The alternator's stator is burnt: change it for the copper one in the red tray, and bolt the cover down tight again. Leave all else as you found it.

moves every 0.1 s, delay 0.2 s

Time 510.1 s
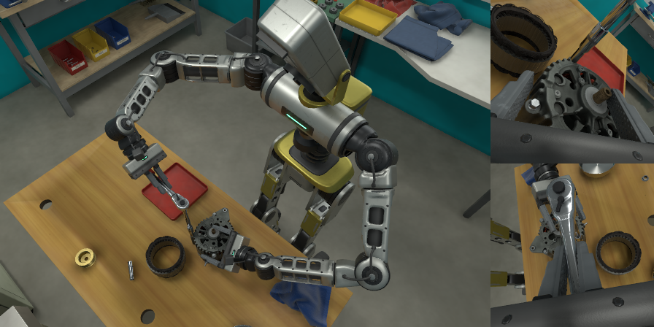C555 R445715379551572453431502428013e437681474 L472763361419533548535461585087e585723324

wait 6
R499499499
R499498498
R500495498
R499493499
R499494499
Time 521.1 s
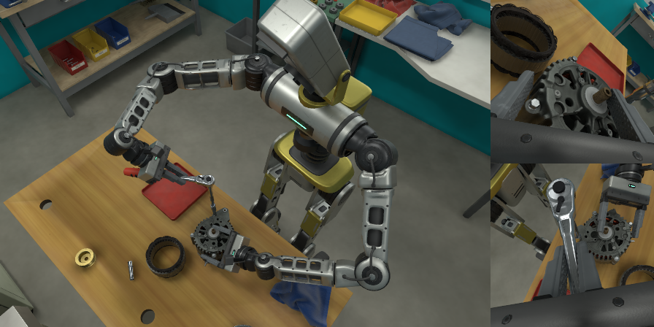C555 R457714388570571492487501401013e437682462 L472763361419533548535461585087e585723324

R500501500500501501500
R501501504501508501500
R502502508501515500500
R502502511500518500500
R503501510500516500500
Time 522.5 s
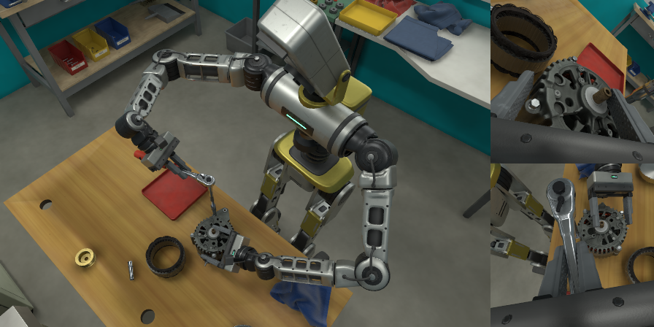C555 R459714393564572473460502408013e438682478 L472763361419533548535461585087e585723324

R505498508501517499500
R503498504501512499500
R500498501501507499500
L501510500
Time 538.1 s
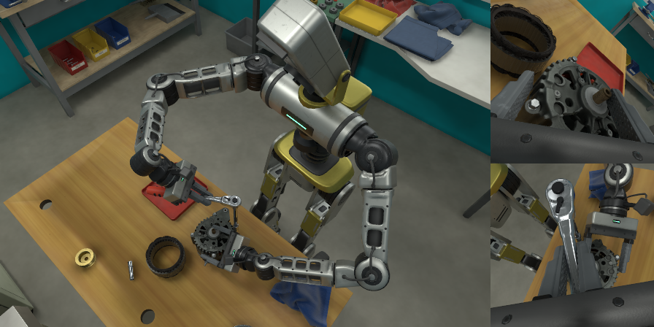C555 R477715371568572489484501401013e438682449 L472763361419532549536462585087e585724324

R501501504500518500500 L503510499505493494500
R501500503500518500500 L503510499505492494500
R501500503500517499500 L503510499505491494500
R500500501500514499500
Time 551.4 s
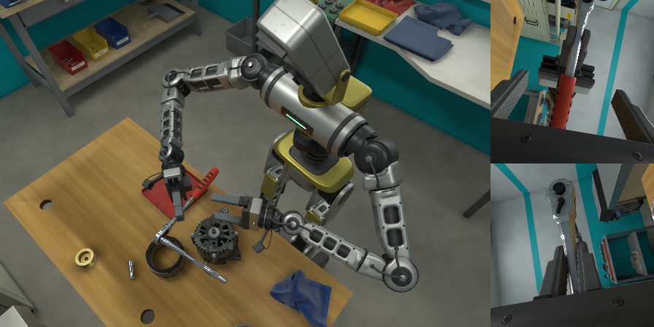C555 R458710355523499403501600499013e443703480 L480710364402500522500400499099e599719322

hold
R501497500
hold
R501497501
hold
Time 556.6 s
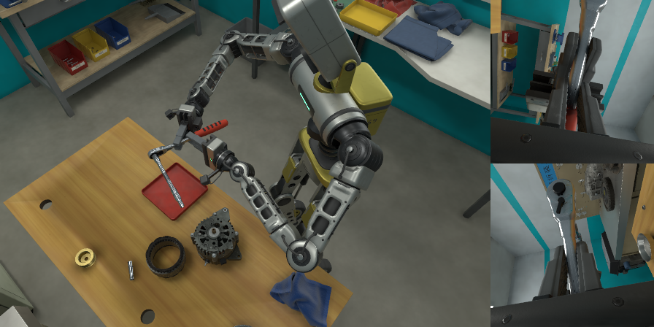C555 R449709419475499403501600499013e494703537 L457709430424501565499400500013e540721336

L500499500 B479502417
B479502417
B479502418
B479501420
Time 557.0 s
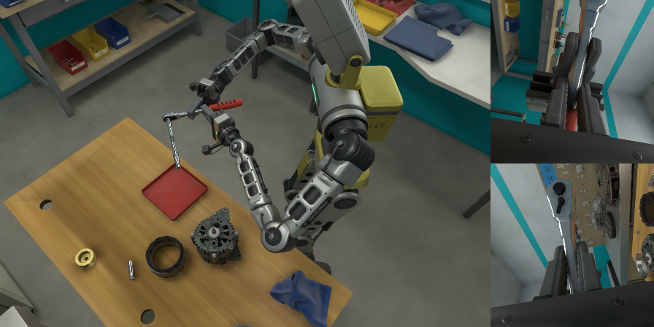C555 R455709448454499411501600499013e530703555 L466709457440501580499400500013e524721349

B480501423
B481501426
B482501429
L500498499 B483501434
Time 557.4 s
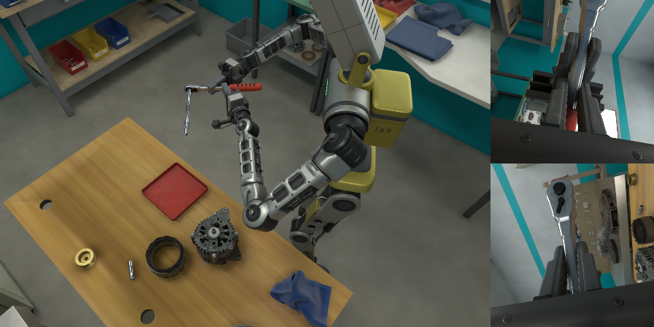C555 R472709482431499427501600498013e568703564 L485710487464500593499400500013e512722365

B484501439
R499499499500500500500 B486501445
B488501451
B489500457
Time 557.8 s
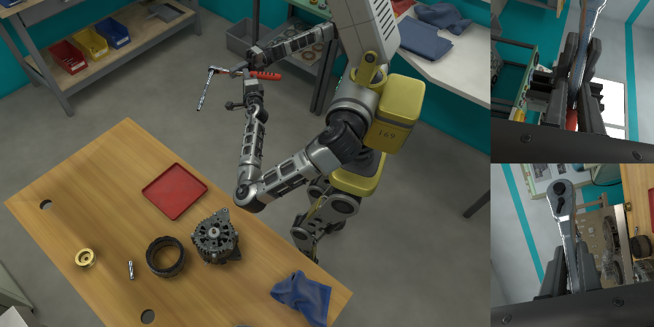C555 R490709503418499443500600498013e601703564 L503709505484501599499400500013e505722380

B490500464
L500499500 B492500471
B495500479
R499500499 L499499499 B497500486
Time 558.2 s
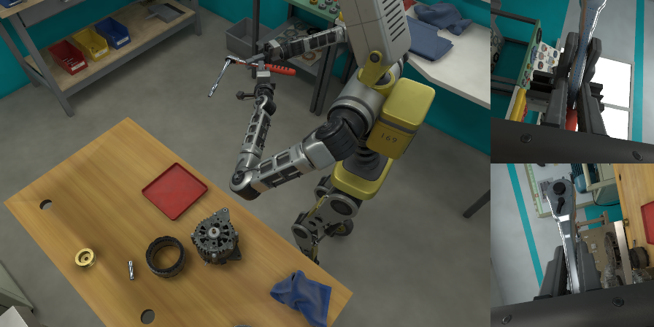C555 R502709513412500453501600498013e621702560 L516709514496500600499400500013e503722391

R499500499 L499499499
B503500499
B510500500
B520500500
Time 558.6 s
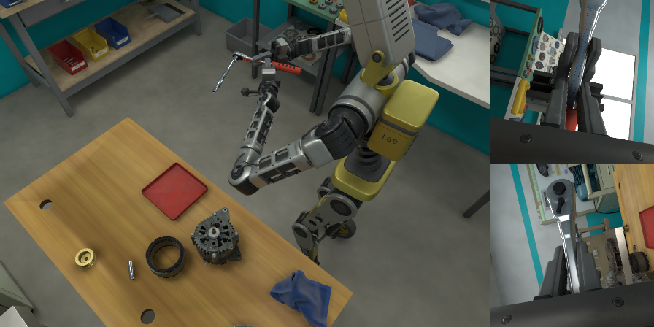C555 R509709518409500458500600498013e628702558 L522709518502500600499400500013e502722394

B529500500
B537500500
B544500499
B551500499
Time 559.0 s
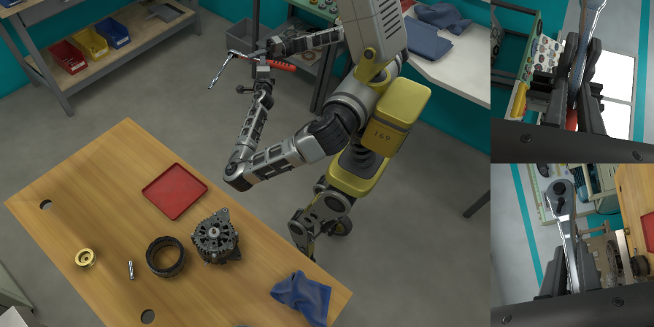C555 R503709522409500458500600498013e622702563 L516709522501500600499400500013e496722399

B557500500
B561500500
B565500499
B568500499
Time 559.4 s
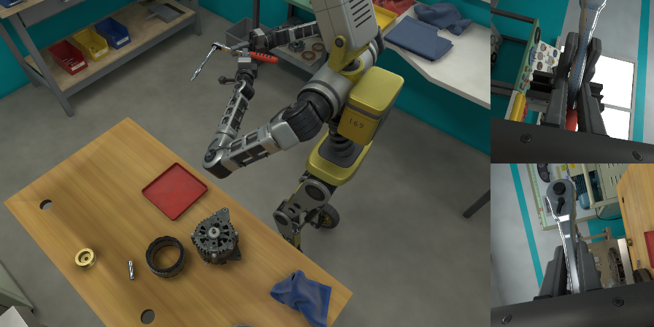C555 R485709535409500458500600498013e605702575 L498709535502500600499400500013e478721411

B569500500
B569500500
B568500499
B566500499
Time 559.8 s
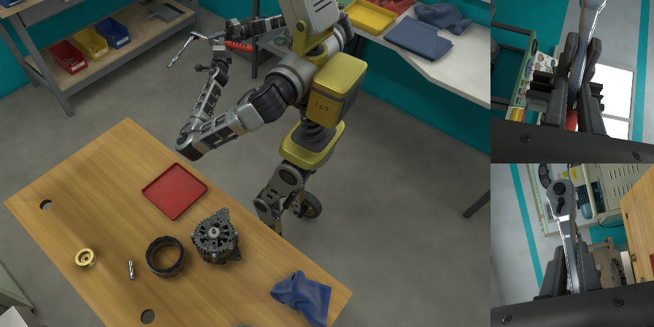C555 R461709552409500458501600498013e581702592 L475709552502500600499400500013e454721429

B563500500
B559500500
B554500500
B547500500
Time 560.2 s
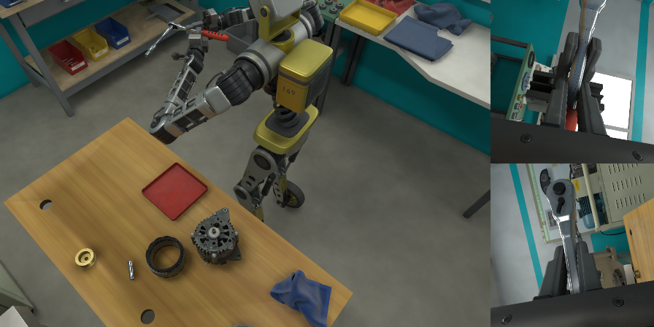C555 R440709567409500458501600498013e558702609 L454709568502500600499400500013e431721446

B540500500
B532500499
B524500499
B515500500
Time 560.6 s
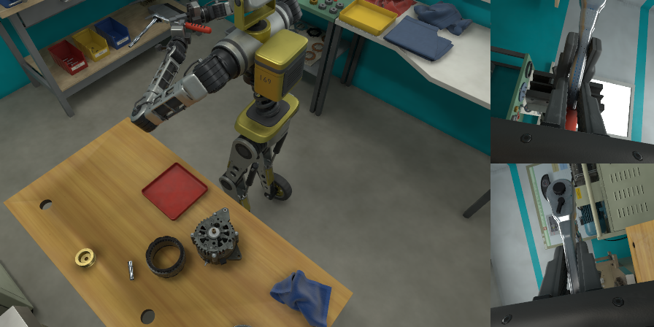C555 R420710582409500458501600498013e540702622 L434709582502500600499400500013e414721459

hold
hold
hold
hold
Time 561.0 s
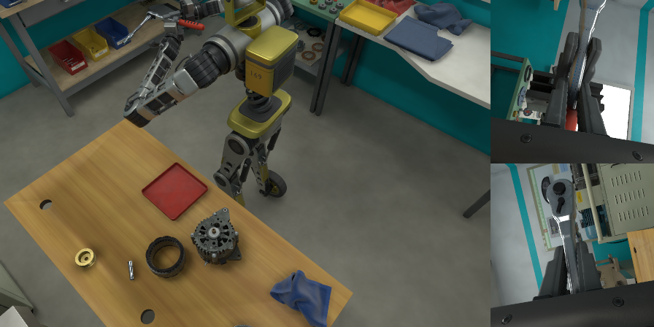C555 R415710586409500459501600498013e535702626 L428710587502500600499400500013e408721463

hold
hold
hold
R500500500500500500527 L500500500500500500500
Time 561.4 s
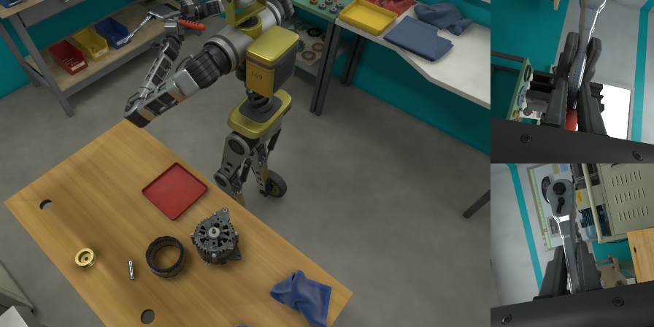C555 R415709586409500459501600498013e535702626 L429709586502500600499400500013e408722463

hold
hold
hold
hold
hold
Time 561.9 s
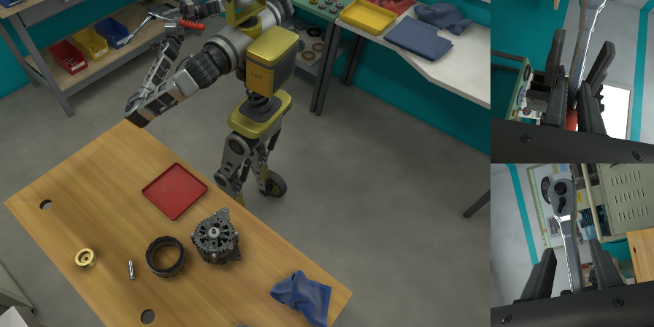C555 R415710586409500459501600498040e535702626 L428710586502500600498400500013e408722463

hold
hold
R501500499
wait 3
R507500503
R516500507
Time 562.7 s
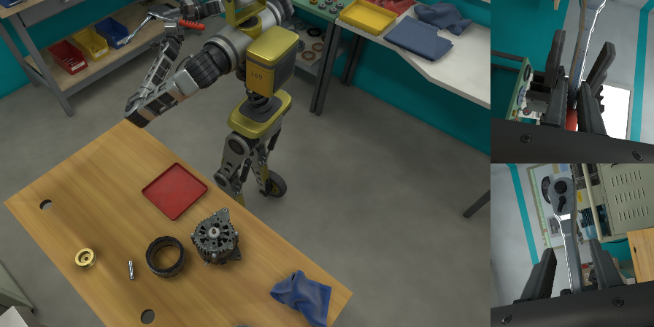C555 R415710586409500458501600498040e535702626 L428710586502500600498400500013e408722463

R527500512
R534500516502500499500 L500499499
R537501518506499496500 L495500497498498499500
R536502518510497493500 L488501495496496497500
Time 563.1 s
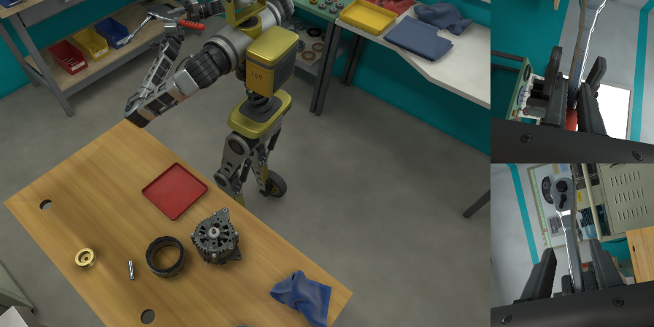C555 R422710589409500459501600498040e542701626 L428710586502500600498400500013e408722463

R531503516512496492500 L478502492493494495500
R525503514512497491500 L471503489490492493500
R522504513513497490500 L467504486488491492500
R522504513513497490500 L466505485488491492500
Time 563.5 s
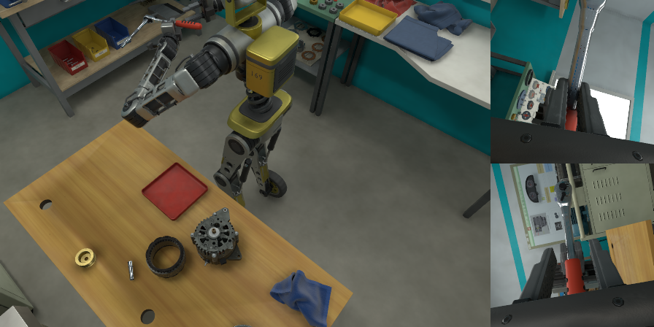C555 R437710597411513457509599512040e556687626 L423710584497507600492401506013e406719461

R522503513513497490500 L467505483488490492500
R522503513513497490500 L468505480488489492500
R520503513513497491500 L470506476488490492500
R518503512512497492500 L471507474489490492500
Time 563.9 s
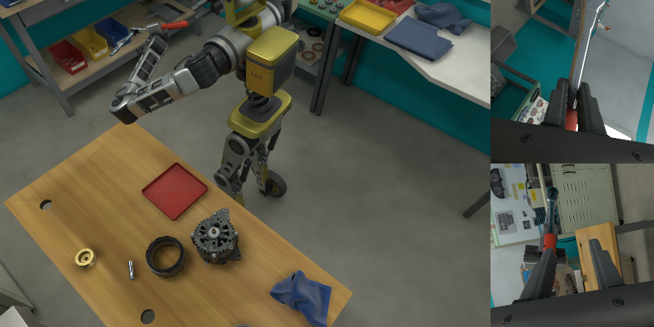C555 R447712602416534458522592531040e563678624 L409713578485526596476405521013e401708455

R514502509509498494500 L471507473489489491500
R509502506505499496500 L472506471489489491500
R505501503502500498500 L473507468489489492500
R502500501501500499500 L475508466489489492500
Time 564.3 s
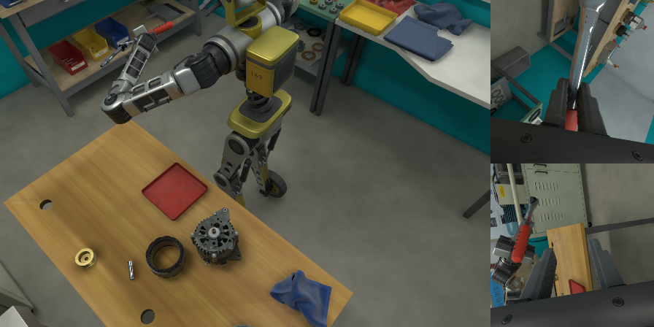C555 R454713607423551462531583547040e568677622 L396716566476544586457415531013e399700448

L477508464489489492500
L479508462489488492500
L480509461489488492500
L481509459489488491500
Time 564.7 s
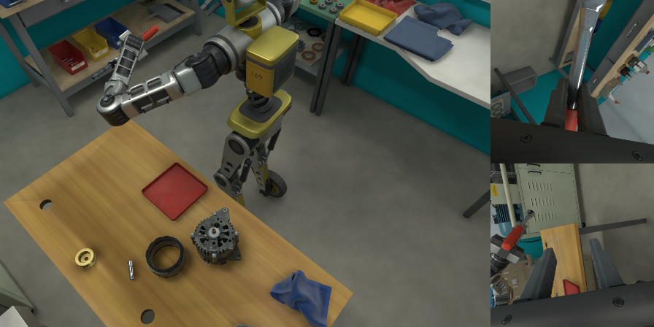C555 R456714608424553463533581549040e569677621 L386719554470559575442426535013e400694440

R500500500 L482509457489488491500
L484509456489488492500
L486510455490488492500
L488510454490487492500
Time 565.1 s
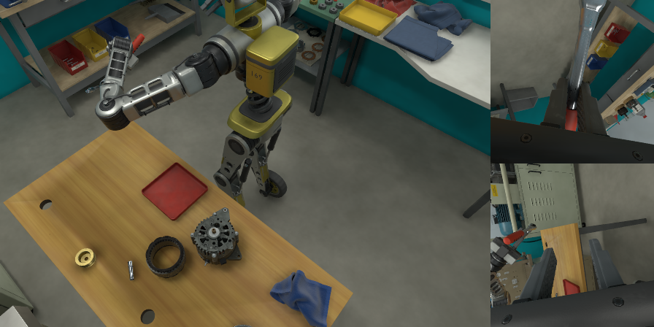C555 R455714608424553463533581549040e569677621 L376724534467576557424443533013e403689431

L489510452490487492500
L490510452490487492500
L492511451490487491500
L495511451490486491500
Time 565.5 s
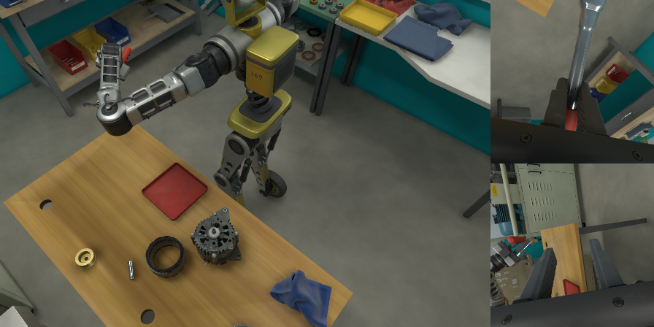C555 R455714608424553463533581549040e569677621 L371729514469587539412458524013e407685423

L496511450490486492500
L497512450490486492500
L498512450490486492500
L500512451491486492500
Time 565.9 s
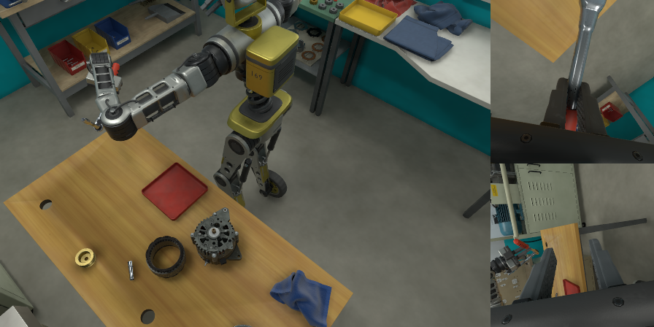C555 R455714608424553463533581549040e569677621 L368734495474594523405471511013e413682416

L501512451491486492500
L502513451491485492500
L503513451492485493500
L504514452492485493500
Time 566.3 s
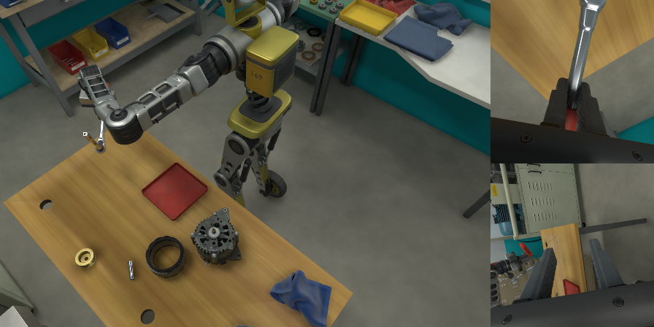C555 R455713608424553463533581549040e569677621 L368740471485599505402485491013e418679410

L506514453492485493500
L507515455492484492500
L507515456492484493500
L508515457493484493500
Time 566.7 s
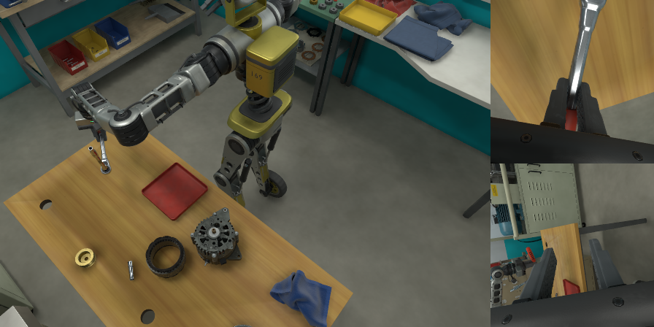C555 R455713608424553463533581549040e569677621 L370747450496600492405494469013e423676406

L508516458493484494500
L508517460493484494500
L509518462494483494500
L509518463495483494500
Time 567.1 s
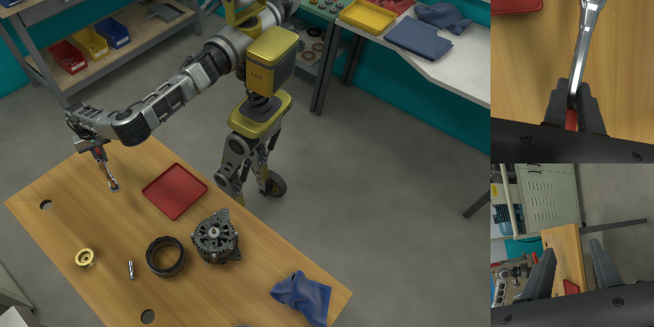C555 R455713608424553463533581549040e569677621 L373755431509598484415499447013e425674405

L509519465495483494500
L509521468495483495500
L508528471495485496500
L507535475496487496500
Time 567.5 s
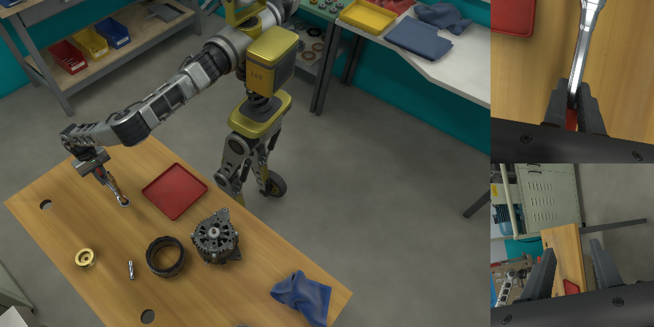C555 R455713608424553463533581549040e569677621 L377764415522596481432501427013e424675405

L505538485498492497500
L502536494
L501528500499500499500
L501518501
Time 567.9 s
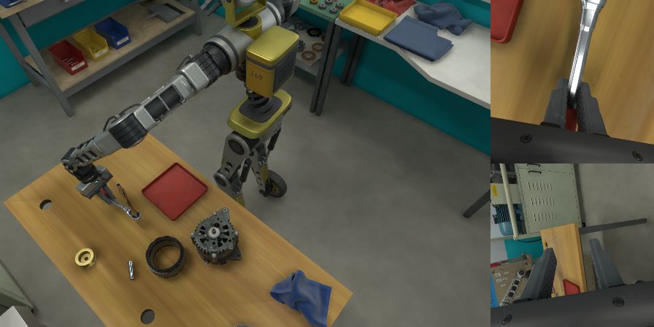C555 R455713608424553463533581549040e569677621 L379777405529594482447501415013e420682409

L500508500e495504506
hold
hold
hold
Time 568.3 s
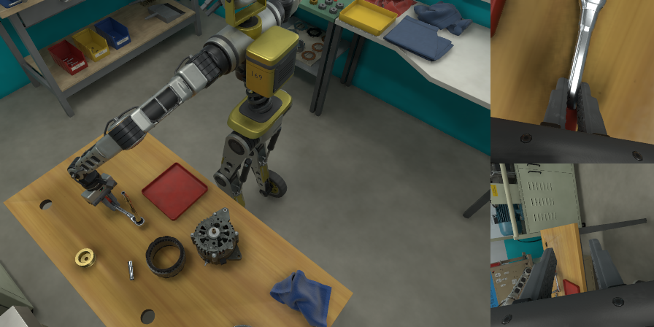C555 R455713608424553463533581549040e569677621 L380788404530594482448501415013e417688413

hold
hold
hold
L500497500
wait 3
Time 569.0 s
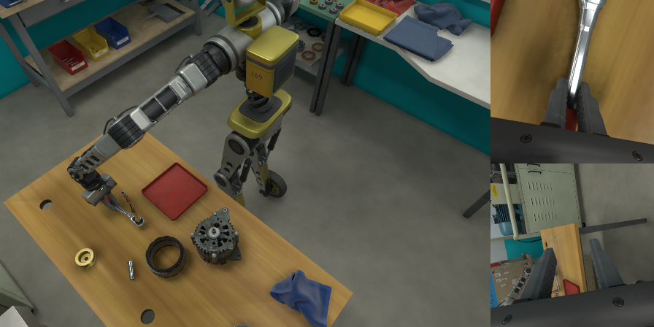C555 R455713608424553463533581549040e569677621 L380788404530594482448501415013e417688413

L501502500
L501505500
L501505500
L500504500
L500503500
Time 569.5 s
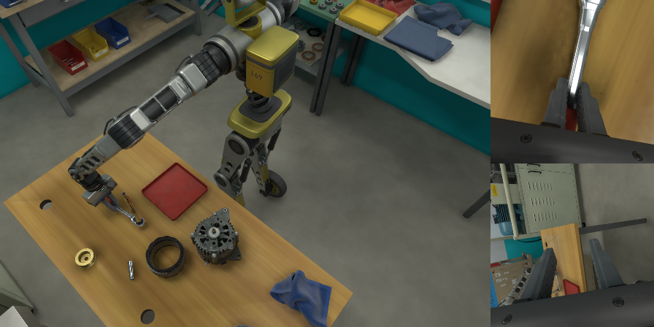C555 R455713608424553463533581549040e569677621 L380789404530594482448501415013e416689413

hold
L500499500
hold
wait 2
L501499500
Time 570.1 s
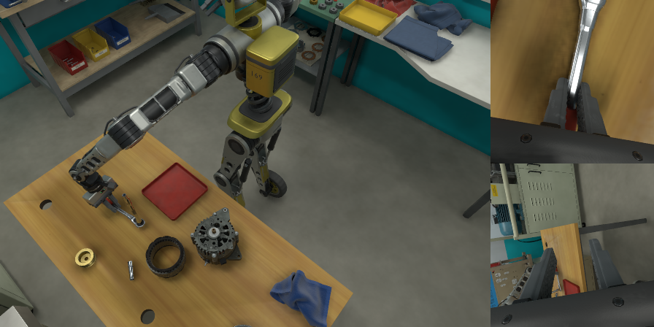C555 R455713608424553463533581549040e569677621 L380791404530594482448501415013e416690414

L501500500
hold
L500499500
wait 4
L500499500
hold
hold
L500500500499500499527
hold
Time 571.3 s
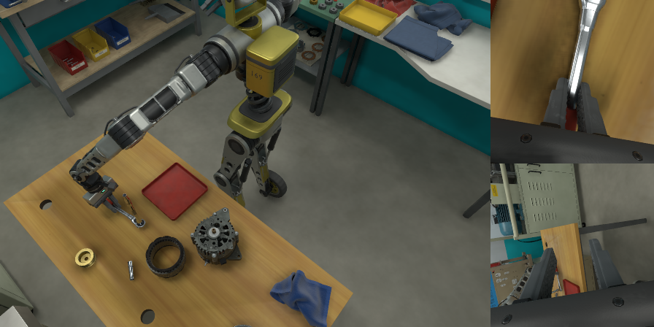C555 R456713608424553463533581549040e569677621 L380792404530594482448501415013e416690414

hold
hold
hold
hold
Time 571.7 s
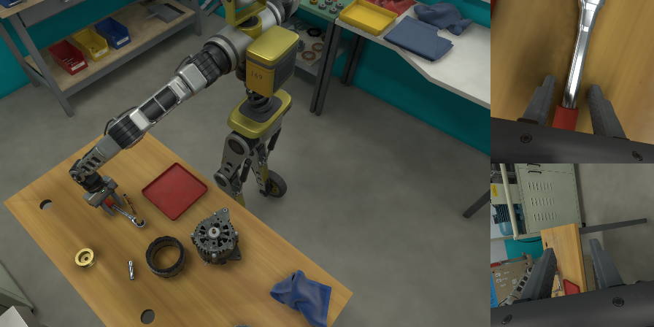C555 R456714608424553463533581549040e569677621 L380792404531593481448500415040e415691415

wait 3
L500501500
hold
hold
L498493502
L495484504
L492475505
L492470505
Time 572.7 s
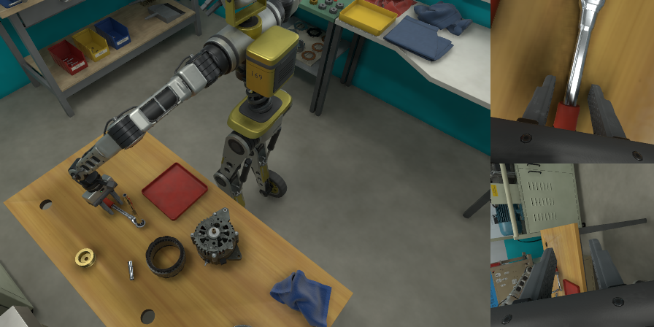C555 R455714608424553463533581549040e569677621 L379790405531593481447500415040e415690415

L494466507
L498464509
L502459512
L506455514
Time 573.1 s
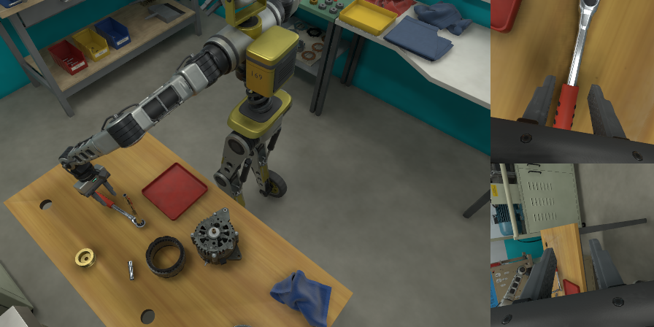C555 R455714608424553463533581549040e569677621 L376778407531593481448500415040e417684411

L508453514
L508453514
L507455514
L506459513
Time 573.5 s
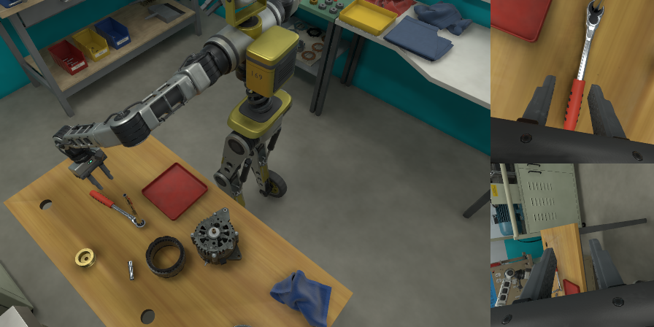C555 R456713608424553463533581549040e569677621 L379757414530593481448500415040e424676406

L505469510
L504480507e504501497
L502491503
hold
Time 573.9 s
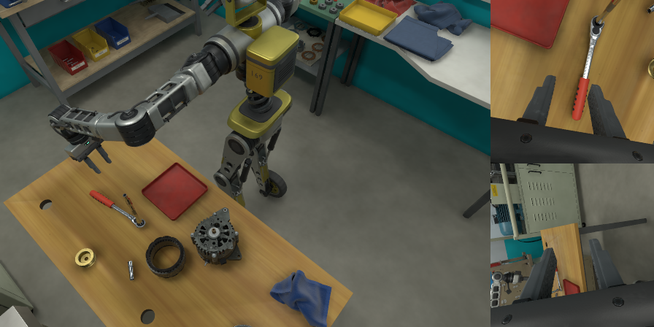C555 R456714608424553463533581549040e569677621 L381741419530593481448500415040e429672402

hold
hold
hold
hold
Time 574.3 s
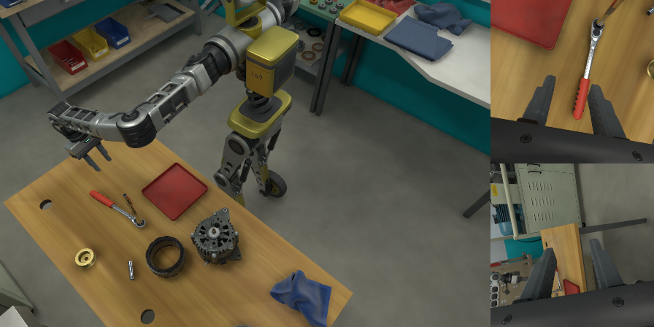C555 R456713608424553463533581549040e569677621 L381739419531593481448500415040e430672402

hold
hold
hold
hold
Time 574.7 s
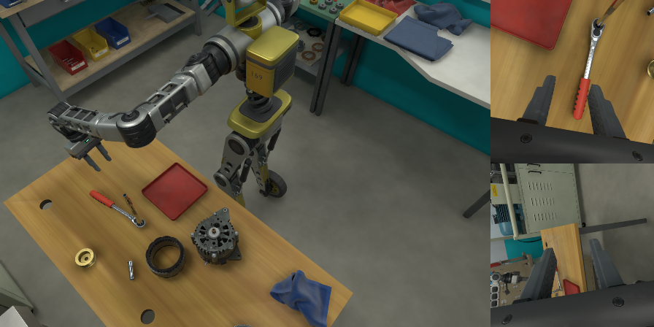C555 R456713608424553463533581549040e569677621 L381739419531593481448500415040e430672402

hold
hold
hold
hold
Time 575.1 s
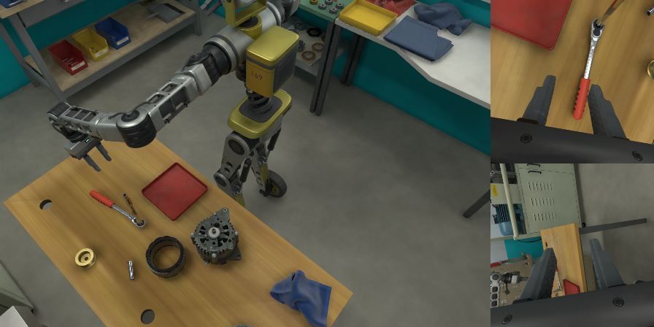C555 R456713608424553463533581549040e569677621 L381739419531593481448500415040e430672402

done
